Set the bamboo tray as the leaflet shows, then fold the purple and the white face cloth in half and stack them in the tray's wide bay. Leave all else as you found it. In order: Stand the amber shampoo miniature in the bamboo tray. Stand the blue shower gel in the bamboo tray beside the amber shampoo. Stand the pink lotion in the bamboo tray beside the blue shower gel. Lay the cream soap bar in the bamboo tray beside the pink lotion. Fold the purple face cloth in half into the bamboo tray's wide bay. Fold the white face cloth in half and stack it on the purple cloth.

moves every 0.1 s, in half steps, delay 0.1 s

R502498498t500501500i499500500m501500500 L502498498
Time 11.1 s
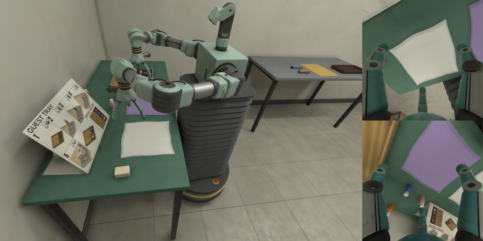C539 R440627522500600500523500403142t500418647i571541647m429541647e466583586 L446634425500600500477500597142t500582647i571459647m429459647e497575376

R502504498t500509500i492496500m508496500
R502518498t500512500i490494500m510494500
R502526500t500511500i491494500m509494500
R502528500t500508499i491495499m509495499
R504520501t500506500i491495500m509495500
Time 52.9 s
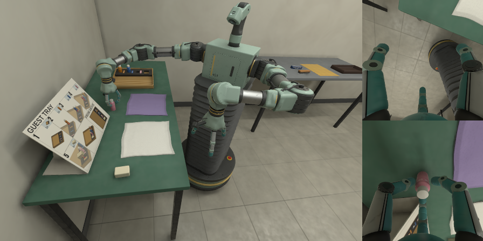C539 R400661486500600500585500447036t500475647i524514647m478513647e444595541 L544634387500600500415500553142t500582647i571459647m429459647e615575387

Rt500506500i496498500m505497500
Rt500506500i496498500m505497500
Rt500501500i496498500m501499500
Rt500505498i495497498m506496497
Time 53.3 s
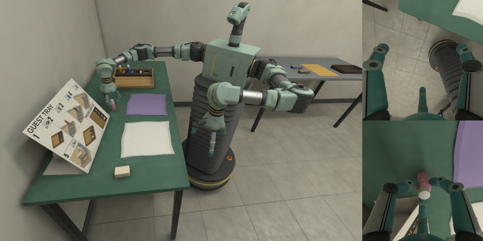C539 R400661486500600500585500447029t500480648i521512647m481511648e444595541 L544634387500600500415500553142t500582647i571459647m429459647e615575387

Rt500511495i487492494m514492493
Rt500517492i482489490m520488489
Rt500513493i485491492m516491491
Rt500512494
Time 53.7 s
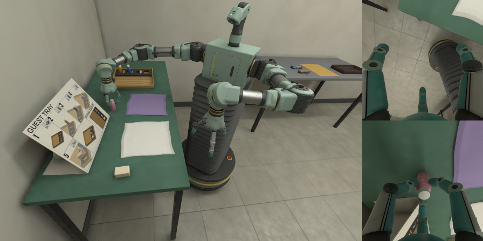C539 R400661486500600500585500447026t500481647i520512646m482511647e444595541 L544634387500600500415500553142t500582647i571459647m429459647e615575387

hold
Rm515491492
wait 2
R504474501
R504452501
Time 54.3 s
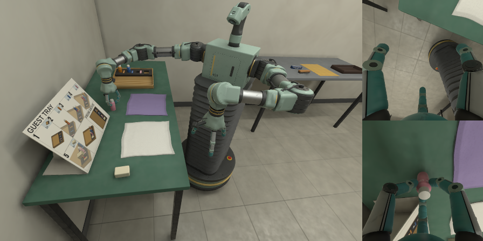C539 R400661486500600500585500447026t500481646i520512646m482510646e444595541 L544634387500600500415500553142t500582647i571459647m429459647e615575387

R502428502
R503416503
R504422501
R504438501
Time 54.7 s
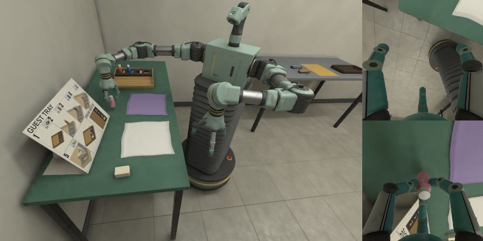C539 R400651486500600500585500447026t500481646i520512646m482510646e444590542 L544634387500600500415500553142t500582647i571459647m429459647e615575387

R504460501
hold
hold
hold
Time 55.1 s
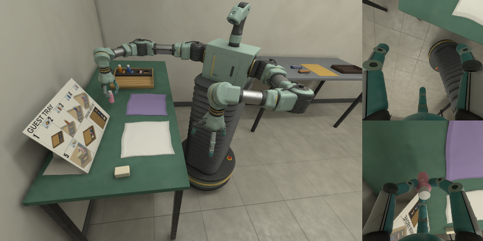C539 R400645486500600500585500447026t500481646i520512646m482510646e444588542 L544634387500600500415500553142t500582647i571459647m429459647e615575387

hold
B499499499
B493496489
B483492472
B473488456
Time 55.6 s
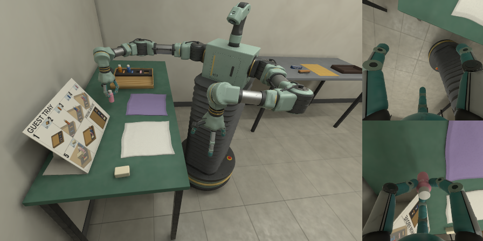C539 R400645491500600501584501445026t500481646i520512646m482510646e445588551 L542635388500600501417500555142t500582647i571459647m429459647e611575390

B468486450
B471486455
B482491471
B491495485
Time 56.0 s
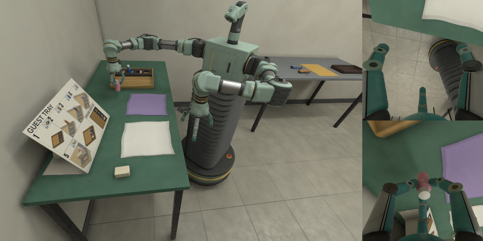C539 R400645532500600499576500435026t500481646i520512646m482510646e452588580 L528633412500600499425501566142t500582647i571459647m429459647e597575400

Rt500513495i485490492m516491492 B491494482
B483488466
Rt500513494 B475483452
B472481450
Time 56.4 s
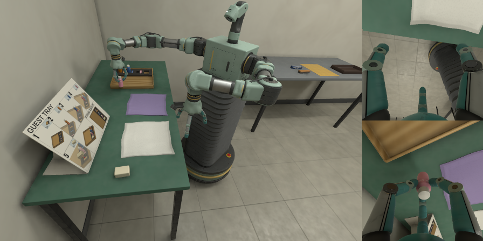C539 R401645547500600502571501429026t500481647i520511646m482510646e458588600 L520636418501600502429499571142t500582647i571459647m429459647e587575407

Rt500512494i485491492 B476484459
B486490477
B493494486
Rt500514494i484490492m517491492 B490490478
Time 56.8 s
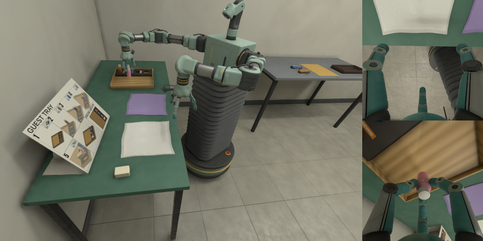C539 R406645582500600499563499422026t500481646i520511646m482510646e465588619 L511632441500600499437501578142t500582647i571459647m429459647e577575417

Rt500512495i485491493m515492493 B481482461
B475476451
Rt500513494i484490491m517490491 B475476452
Rt500512494i485491492m515491492 B482482466
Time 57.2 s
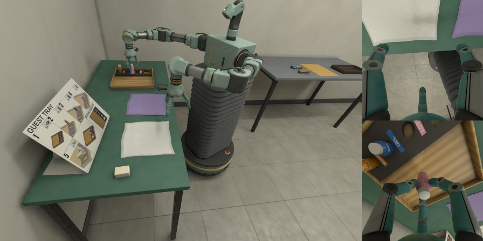C539 R412645610500600501554501416026t500481646i520511646m482511646e478588647 L500634458501600500446500584142t500582647i571459647m429459647e563574432

hold
Rt500514494i484490491m517491491
R497492467i483490491m518490491
Rt500512495i486491493m515492493
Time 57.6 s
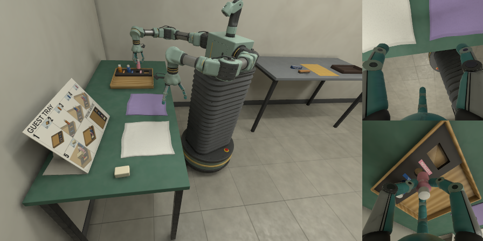C539 R416645622500600500551500414026t500481646i520511646m482510646e480588651 L498634467501600500450500586142t500582647i571459647m429459647e561575435

hold
hold
hold
hold
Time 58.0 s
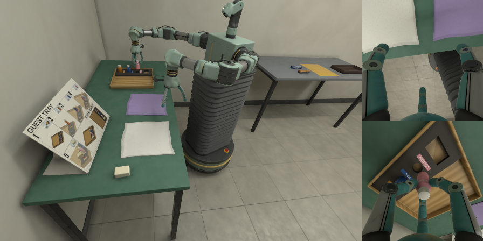C539 R416645623500600500550500414026t500481646i520511646m482510646e480588652 L498634468500600500450500587142t500582647i571459647m429459647e560575435

hold
hold
hold
hold
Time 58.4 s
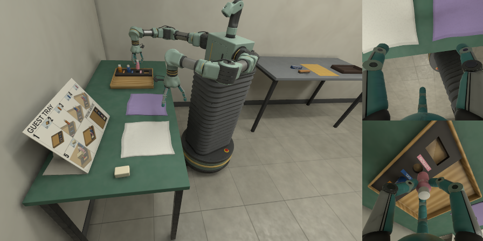C539 R415645621500600500551500414026t500481646i520511646m482510646e480588651 L497634467501600500450500586142t500582647i571459647m429459647e560575435

hold
R497510514
R490522524500502500500
R488534526
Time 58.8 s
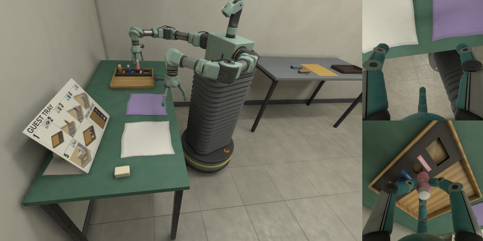C539 R415646623500600500550500414026t500481646i520511646m482510646e480589651 L497634467500600500450500586142t500582647i571459647m429459647e560575435

R491534521
R497524512
hold
hold
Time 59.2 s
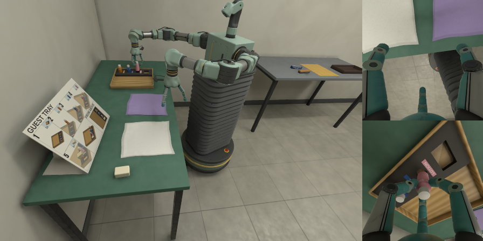C539 R413652626500600500550500413026t500481646i520511646m482510646e480591651 L497634467501600500450500586142t500582647i571459647m429459647e560575435

hold
hold
R502500498
R502504498
R502508498500500502500
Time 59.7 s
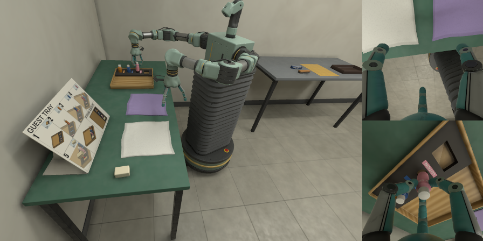C539 R413652626500600500550500413026t500481646i520511646m482510646e480591651 L497634467501600500450500586142t500582647i571459647m429459647e560575435

R502510500
R502510500
R504512501
R504512499
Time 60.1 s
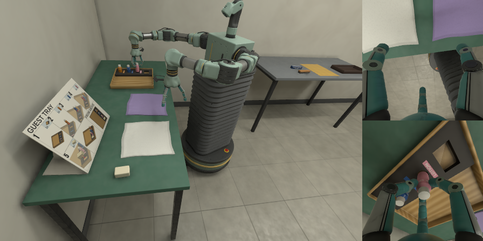C539 R413654626500600500550500413026t500481646i520511646m482510646e480592651 L497634467501600500450500586142t500582647i571459647m429459647e560575435

R504512499
R504512499
R502512498
R502512498
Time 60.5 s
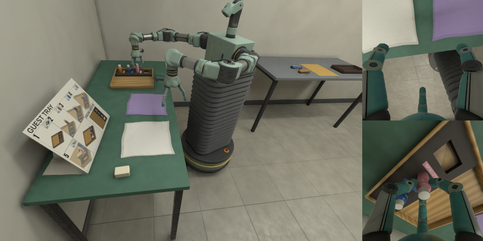C539 R413657626500600500550500413026t500481646i520511646m482510646e480593651 L497634467501600500450500586142t500582647i571459647m429459647e560575435

R502512498
R504508499
hold
hold
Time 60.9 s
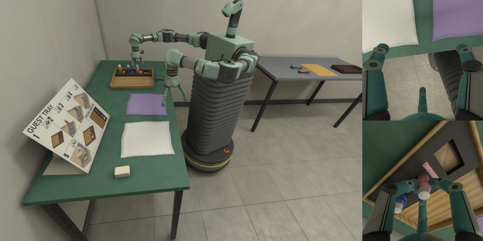C539 R413659626500600500550500413026t500481646i520511646m482510646e480594651 L497634467501600500450500586142t500582647i571459647m429459647e560575435

R504498501
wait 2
Rt500507497i491494496m509495496
R502496498t500501500i498499500m502499500
R502494498t500499500i501501500m499501500
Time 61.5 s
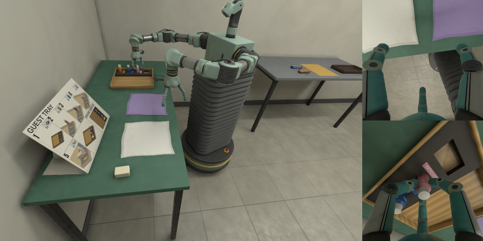C539 R413659626500600500550500413027t500480647i520511646m482510646e480594651 L497634467501600500450500586142t500582647i571459647m429459647e560575435

R502490498t500498500i502501500m498501500
R504474499t500497499i503502499m497502499
R507454495500504500500t500493500i505503500m495503500
R513434487500514500500t500485500i512507500m488507500
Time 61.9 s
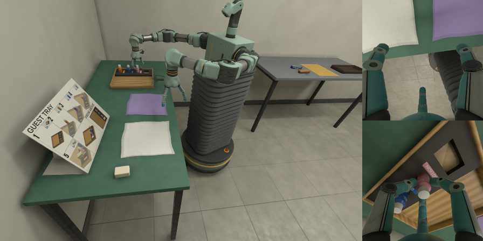C539 R413657626500600500550500413033t500477647i523513646m479512646e480593651 L497634467501600500450500586142t500582647i571459647m429459647e560575435

R520426474500526500500t500479500i517510501m483510500
R526436465500536500500i513507500
R530452458500542500500i507504500
R532472456500546498500
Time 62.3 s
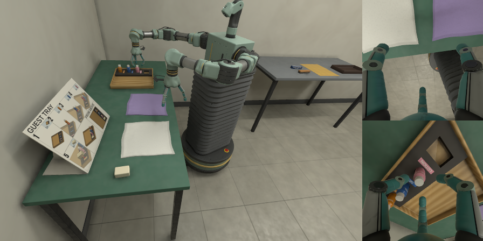C539 R416647622499600500538500407071t500456647i538522647m463521647e481589652 L497634467500600500450500586142t500582647i571459647m429459647e560575435

R532486456500546498500
R532494460500542498500
R528498465500536500500
R523498472500528500500
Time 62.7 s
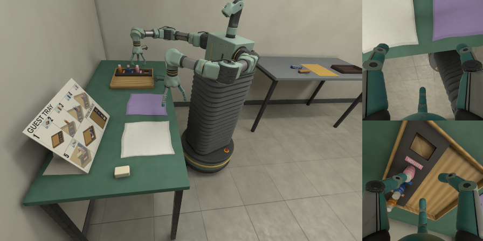C539 R420645616500600500514500401074t500455647i539522647m461522646e481590652 L497634467501600500450500586142t500582647i571459647m429459647e560575435

R517498479500522500500
R511496486
hold
R505496497
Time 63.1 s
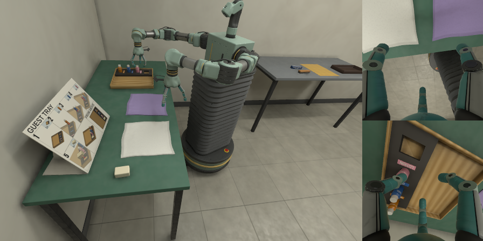C539 R422646613500600500503500400074t500455647i539522647m461522646e481590652 L497634467501600500450500586142t500582647i571459647m429459647e560575435

hold
hold
B502504504
B507515515
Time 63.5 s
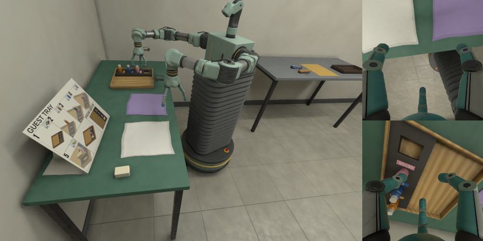C539 R422646612500600500503500400074t500455647i539522647m461522646e481590651 L498634467501600500449500586142t500582647i571459647m429459647e561575434

B514530528
B519541539
B520544542
B517539537
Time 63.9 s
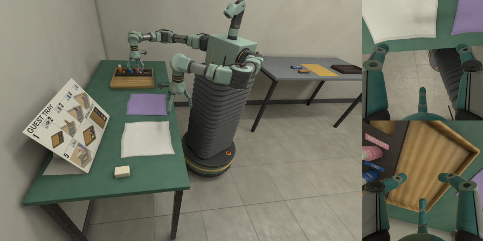C539 R420645577500600501513501401074t500455647i539522647m461522646e474590623 L510635440501600500441500581142t500582647i571459647m429459647e576575415

B512526525
B506513512
B507511512
B514521523
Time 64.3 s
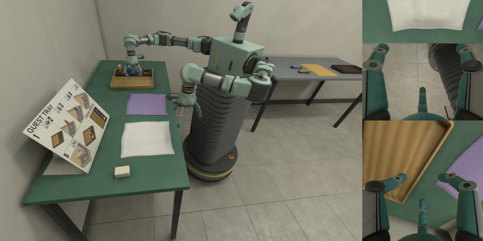C539 R421645560500600500518500402074t500455647i539522647m461522646e472590608 L518633428500600500437500578142t500582647i571459647m429459647e584575405

B522533536
B526540541
B525538539
B519529529
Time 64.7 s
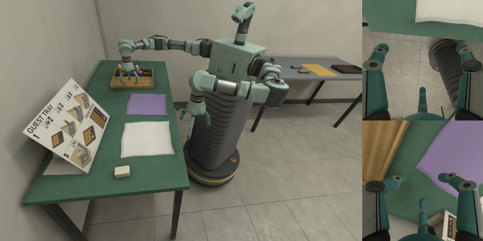C539 R421645519500600501529501404074t500455647i539522647m461522646e466590575 L532636399501600501429499570142t500582647i571459647m429459647e602575387

B509515515
B507509510
B513515519
B524527532
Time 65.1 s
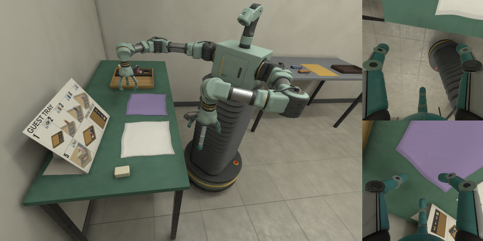C539 R422646509500600499533499406074t500455647i539522647m461522646e466590562 L538632394500600499426501567142t500582647i571459647m429459647e608574380

B530535540
B531536541
B525529533
B514516519
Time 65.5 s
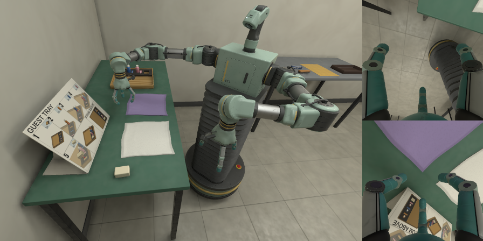C539 R428645463500600502544502410074t500455647i539522647m461523646e463590527 L556636362500600502418499558142t500582647i571459647m429459647e626575363

B508508510
B513511515
B524520528
B534528538
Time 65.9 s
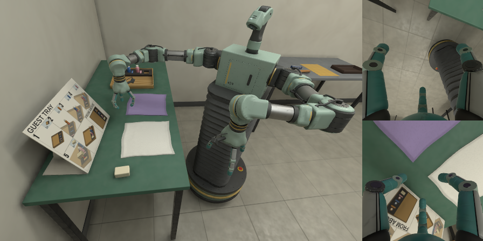C539 R428646455501600499548498412074t500455647i539522647m461523646e463590513 L562632360501600498416502554142t500582647i571459647m429459647e633575356

B537531541
B533527535
B521518523
B510508511
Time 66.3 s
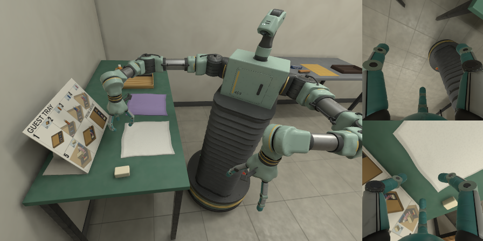C539 R437646412500600502557502418074t500455647i539522647m461523646e463590481 L579636332500600502410499545142t500582647i571459647m429459647e649575343

B509506511
B519511521
B531519533
B538523539
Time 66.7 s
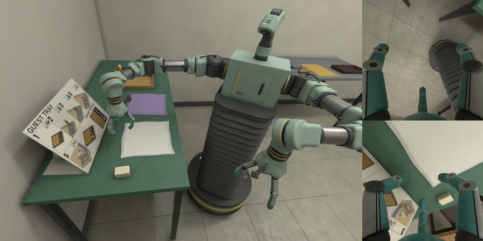C539 R439645401501600499561499421074t500455647i539522647m461523646e463591464 L586632329501600499408501540142t500582647i571459647m429459647e656575337

B539524538
B532520531
B520512520
hold
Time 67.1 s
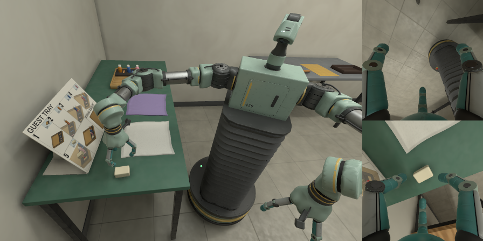C539 R450646364500600502568502427074t500455647i539522647m461523646e466590436 L602635306500600501405499531142t500582647i571459647m429459647e670575326

hold
hold
hold
hold
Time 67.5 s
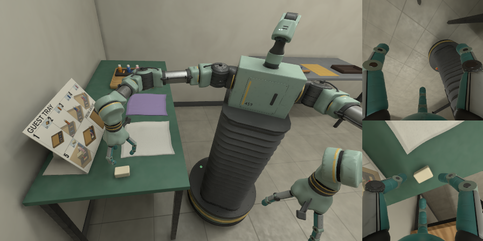C539 R448645369500600500568500427074t500455647i539522647m461523646e466590436 L601633310501600500405501531142t500582647i571459647m429459647e670575327

hold
hold
hold
hold
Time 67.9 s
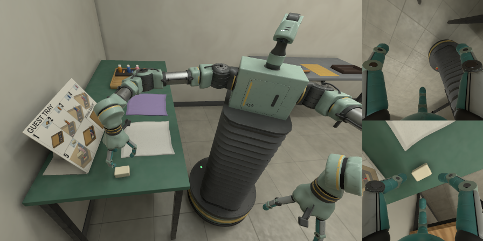C539 R449645367500600501568500427074t500455647i539522647m461523646e466590436 L602634308500600500405500531142t500582647i571459647m429459647e670575326

hold
hold
hold
hold
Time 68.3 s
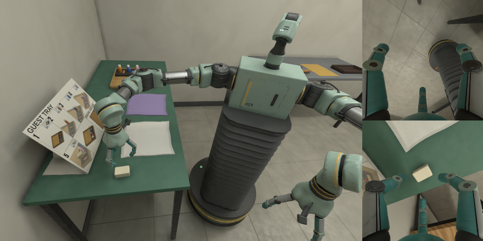C539 R449646367500600501568500427074t500455647i539522647m461523646e466590436 L601634308500600500405500531142t500582647i571459647m429459647e670575326

R504518499t500502500i498499500m502499500
R507540497t500503500i496498500m504498500
R510566494t500509499i489493498m511493498
R512578490500498500500t500503500i496498500m504498500
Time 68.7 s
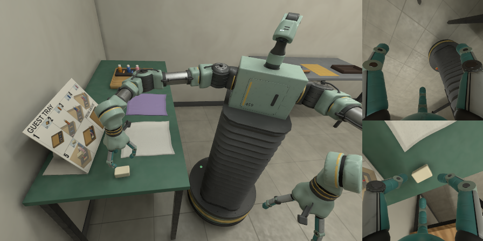C539 R449651366500600501568500427065t500459646i535520646m465520646e466593435 L601634309500600500405500531142t500582647i571459647m429459647e670575326

R510582490t500499500i502501500m498501500
R510578494i505503501m495503501
R507566497
R506552499
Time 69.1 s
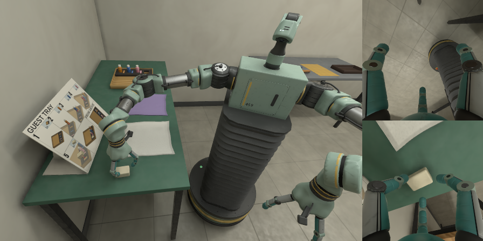C539 R450664365500600501569501428067t500458646i536521647m464521646e467599433 L601634308500600500405500531142t500582647i571459647m429459647e670575326

R504532501
hold
hold
hold
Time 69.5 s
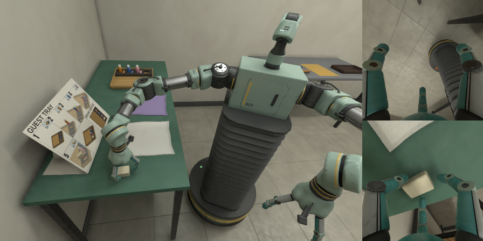C539 R450668365500600501569500428068t500458646i536521647m464521647e467601433 L601634308500600500405500531142t500582647i571459647m429459647e670575326

hold
Rt500504500i496498500m504498500
Rt500505500
Ri496498500m504498500
Rt500505500i496497500m504497500
Rt500505500i496497500m504497500
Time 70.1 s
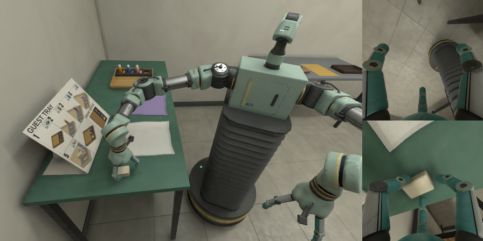C539 R450668365500600501569500428059t500462646i533519647m467519647e467601433 L601634308500600500405500531142t500582647i571459647m429459647e670575326

Rt500505500i495497500m504497500
Rt500499500i495498500m504498500
Ri495498500m504498500
Ri495498500m505498500
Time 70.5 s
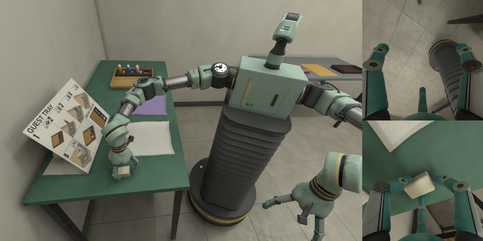C539 R450668365500600501569500428050t500466647i527516647m472516647e467601433 L601634308500600500405500531142t500582647i571459647m429459647e670575326

Ri496497500m501500500
Rt500503500i497498499m504498499
Rt500510497i489494495m511493495
Rt500516495i482490491m519489491
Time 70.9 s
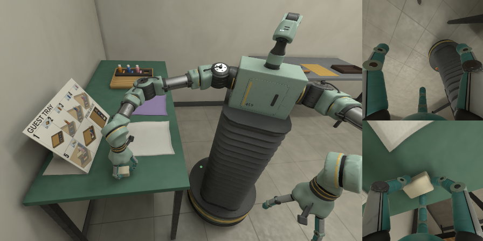C539 R450668365500600501569500428045t500465647i524514647m474515647e467601433 L601634308500600500405500531142t500582647i571459647m429459647e670575326

Rt500517494i480488490m521488490
Ri481489491
Ri482490491
Ri484493493m518486491
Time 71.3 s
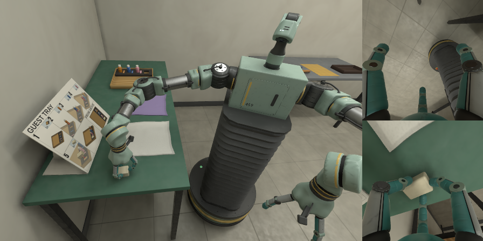C539 R450668365500600501569500428039t500468646i520510645m477515645e467601433 L601634308500600500405500531142t500582647i571459647m429459647e670575326

hold
hold
R509478506498504500500
R516458512498510500500
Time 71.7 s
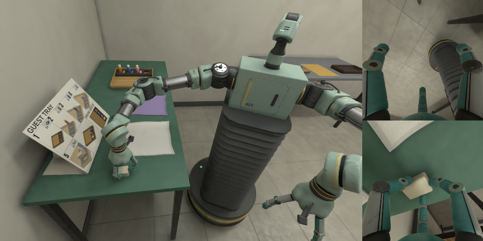C539 R450668365500600501569500428039t500468646i520511645m477515646e467601433 L601634308500600500405500531142t500582647i571459647m429459647e670575326

R531442525498522502500
R545438537500532502500
R555442545500538500500m518485491
R559448548500542500500
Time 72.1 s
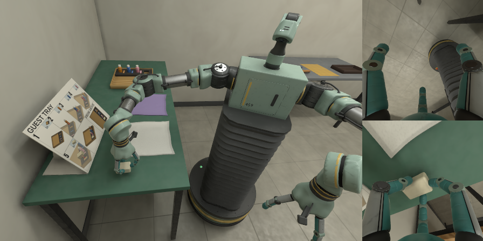C539 R455660368499600500560500420039t500468646i519511645m477515646e466597440 L601634308500600500405500531142t500582647i571459647m429459647e670575326

R555456545500540500500
R550464540502536500500
R540472532502528498500
R530480523500520498500
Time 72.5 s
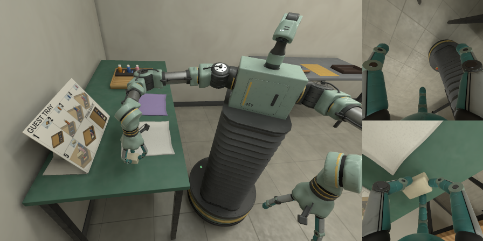C539 R463654375499600500542500409039t500468646i519511645m476514646e465595446 L601634309500600500405500531142t500582647i571459647m429459647e670575326

R519488517500512498500i486493493m518485490
hold
hold
hold
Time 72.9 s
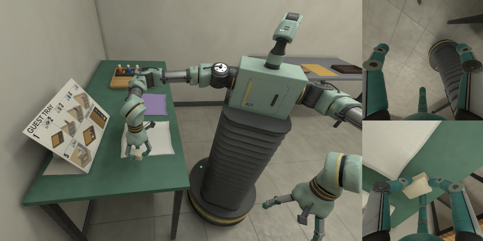C539 R466652377500600500535500406039t500468646i519511645m476514646e465594448 L601634308500600500405500531142t500582647i571459647m429459647e670575326

hold
B498498495
B491492481
B482484463
